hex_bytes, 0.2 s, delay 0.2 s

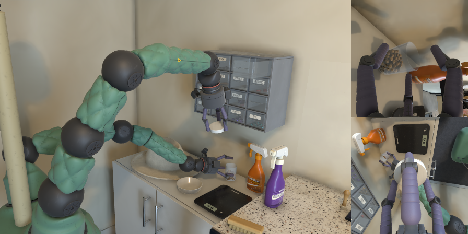R 162 333 1006, 23 95 21, -27 27 -92, 61. L 283 653 1312, 89 24 39, 22 -97 9, 82. Camera 722, 1 29 96, 100 -2 0

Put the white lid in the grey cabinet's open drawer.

8008008008008008008127DF8EF5D6800800800333
